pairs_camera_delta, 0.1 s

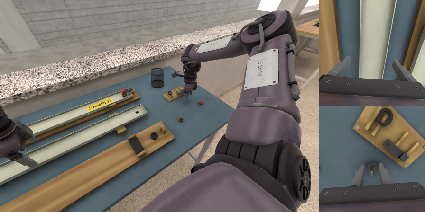R 163 -50 778, 0 71 70, 24 -68 69, 33. L -477 170 481, 0 71 71, -56 -59 59, 105. Base. Camera 524, 0 -71 -71

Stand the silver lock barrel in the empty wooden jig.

R: position x=+1 y=+4 z=+4 rotation rx=+0.4 ry=-0.4 rz=-0.4 grip=-33 | L: position x=+0 y=+0 z=+0 | base forward=+0 left=+0 turn_left=+0.0
